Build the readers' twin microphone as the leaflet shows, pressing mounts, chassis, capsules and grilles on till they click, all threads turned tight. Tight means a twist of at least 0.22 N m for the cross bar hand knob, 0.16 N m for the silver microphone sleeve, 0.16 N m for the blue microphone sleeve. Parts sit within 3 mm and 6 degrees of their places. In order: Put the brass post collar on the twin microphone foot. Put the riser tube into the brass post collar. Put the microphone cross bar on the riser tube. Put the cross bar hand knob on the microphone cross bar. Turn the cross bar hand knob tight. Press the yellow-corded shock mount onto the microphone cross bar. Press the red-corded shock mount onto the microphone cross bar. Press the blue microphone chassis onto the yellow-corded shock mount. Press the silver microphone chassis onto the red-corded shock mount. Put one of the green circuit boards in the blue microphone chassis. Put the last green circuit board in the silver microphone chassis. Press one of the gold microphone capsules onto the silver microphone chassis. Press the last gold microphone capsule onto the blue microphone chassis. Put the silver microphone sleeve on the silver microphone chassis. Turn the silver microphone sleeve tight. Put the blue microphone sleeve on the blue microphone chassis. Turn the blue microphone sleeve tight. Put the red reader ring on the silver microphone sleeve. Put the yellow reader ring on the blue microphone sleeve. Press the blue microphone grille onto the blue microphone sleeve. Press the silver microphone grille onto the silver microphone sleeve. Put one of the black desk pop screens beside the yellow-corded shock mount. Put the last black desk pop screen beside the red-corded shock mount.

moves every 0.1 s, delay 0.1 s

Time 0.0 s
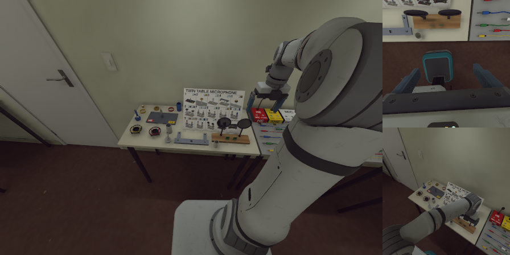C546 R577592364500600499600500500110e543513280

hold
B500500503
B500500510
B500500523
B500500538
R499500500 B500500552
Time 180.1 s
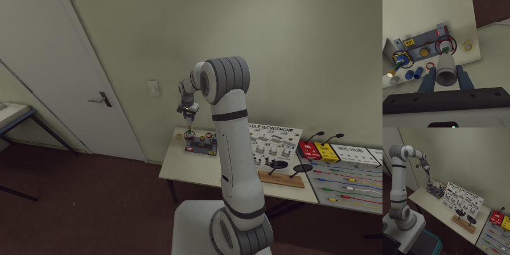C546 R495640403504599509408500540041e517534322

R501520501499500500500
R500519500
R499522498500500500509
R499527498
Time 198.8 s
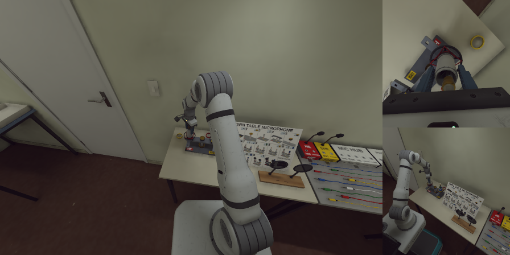C546 R495669403500600500434500575047e515548336

R500500500500497500496
R500500500500500500496
R500500500500501500496
R500500500500500500496
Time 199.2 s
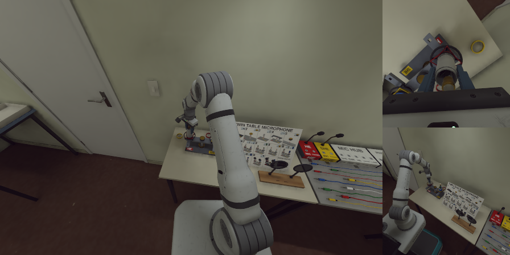C546 R495669403500600500432500573042e515548336

hold
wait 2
R500500500500525500500
R500500500500550500500
R500500500500563501500
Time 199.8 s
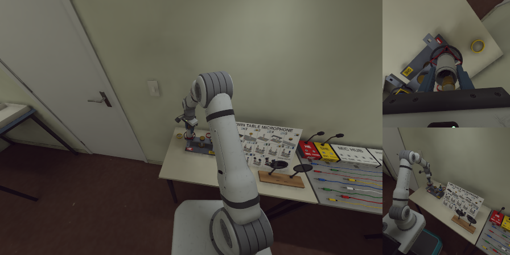C546 R495669403500600500449500586041e514548336

R500500500500564501500
R500500500500564501500
R500500500500564500500
R500500500500564500500
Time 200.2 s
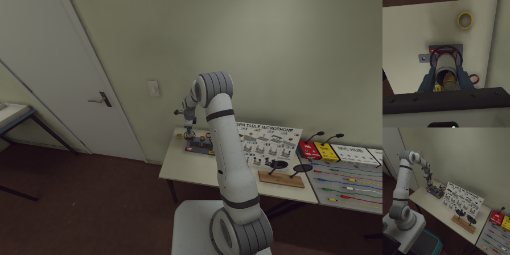C546 R495669403500600500536500593041e515548336

R500500500500564501500
R500500500501563501500
R500500500501563500500
R500500500500564500500
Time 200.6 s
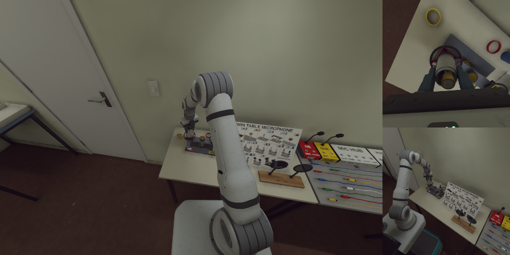C546 R495669403500600500595500531041e514548336

R500500501500564501500
R500500500500564501500
R500500500500564501500
R500500500500564501500
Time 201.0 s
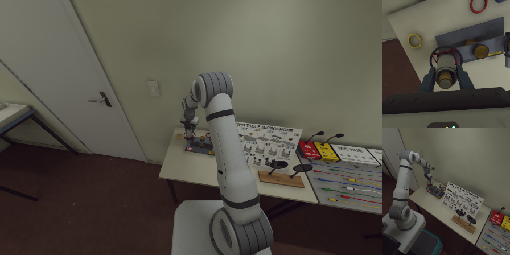C546 R495669403500600500583499444041e514548336

R500500500501564501500
R500500500501564501500
R500500500500563501500
R500500500500564501500
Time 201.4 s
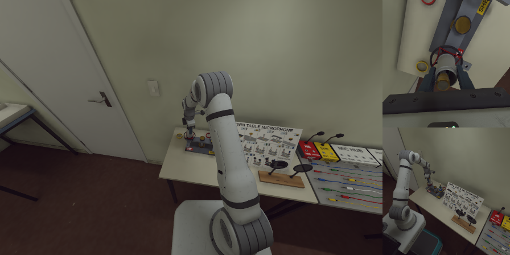C546 R495669403500600500509500400041e514548336

R500500500501565500500
R500500500500565500500
R500500500500560500500
R500500500501540500500
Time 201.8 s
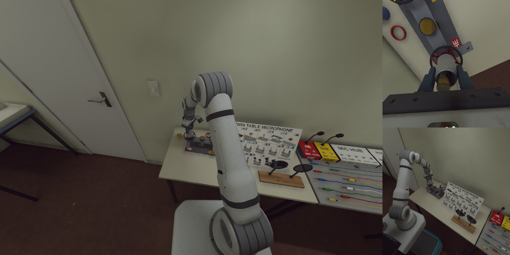C546 R495669403500600499428499430042e514548336

R500500501501517500500
hold
hold
R500500500500501500510
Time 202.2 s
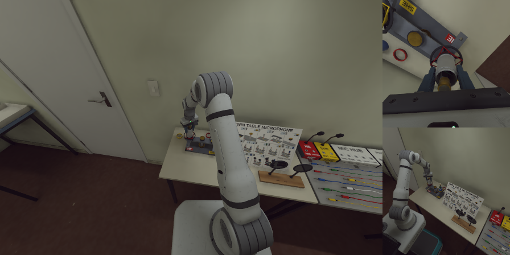C546 R495669403500600500414500449042e515548336

R500500500500501500508
hold
hold
R500500500
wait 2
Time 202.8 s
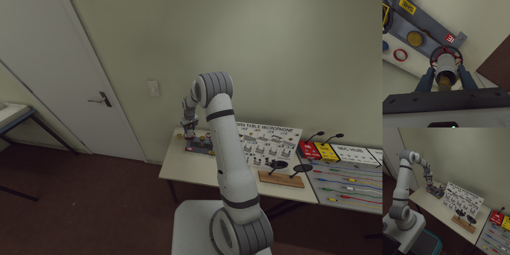C546 R495669403500600500413500450050e514548336

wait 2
R500489500
R500479500
R501472499500498500500
R502474499500495500500
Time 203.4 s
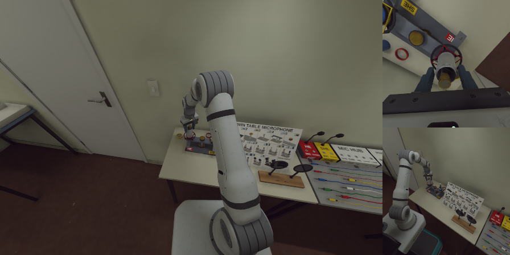C546 R495664403500600500413500450050e515545334

R505479499500486500500
R510486499500477500500
R519488498500471500500
R526488499500469500500
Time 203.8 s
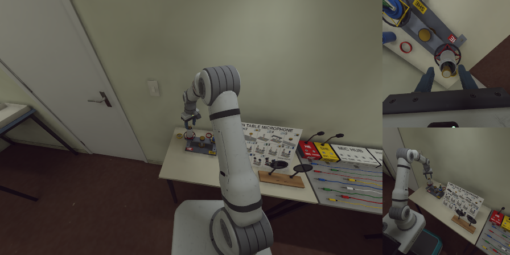C546 R498656403500600500428500431050e518541330

R533488500500468499500
R535492501500467499503
R537496504500467500500
R537501506500467500504
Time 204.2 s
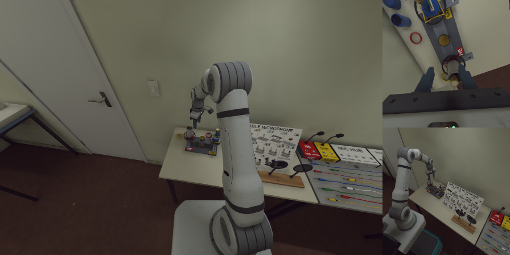C546 R511652403500600500465500406052e525538329

R537507509500467499500
R534512511500467499500
R532517513500468500500
R530520514500468500500
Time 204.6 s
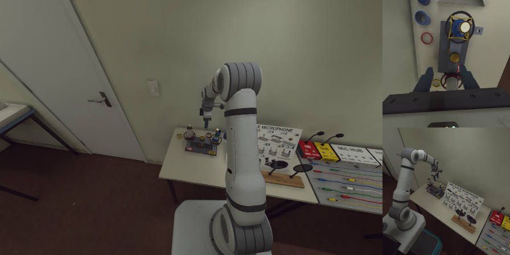C546 R525655407500600500511500401054e532541333

R528524516500467499500
R526527516500467499503
R523528516500467500500
R523528516501467500504
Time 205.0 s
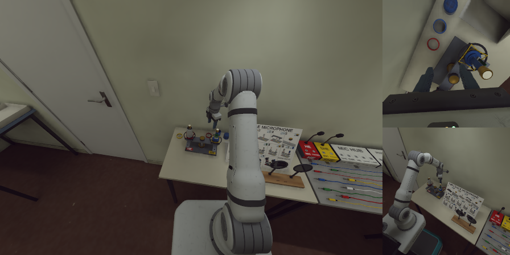C546 R536666413500600500554500416054e537550341

R521528516501467500500
R521527515500468499500
R521526514500468499500
R521525513500468499500
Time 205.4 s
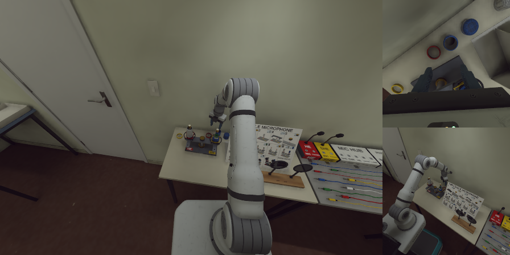C546 R545677420500600500586500449058e542560348

R519522511500472500500
R515518509500478500500
R509511505501487500500
R503504502
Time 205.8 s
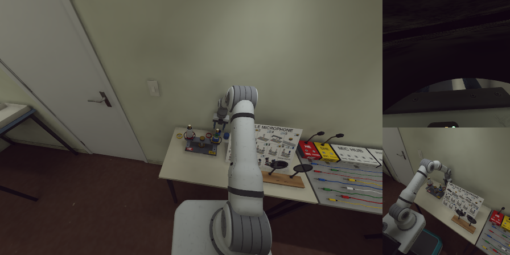C546 R552686424500600500599500483058e545568352

hold
hold
R500507499
R500514499
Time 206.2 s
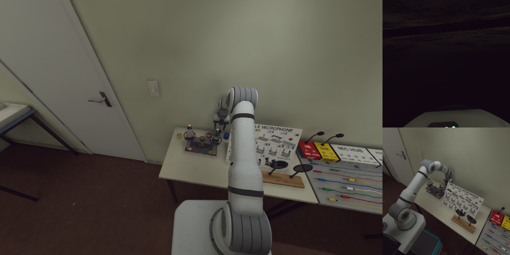C546 R552686424500600500599500485058e545569352

R500523499
R500525500
R500524500
R500518500
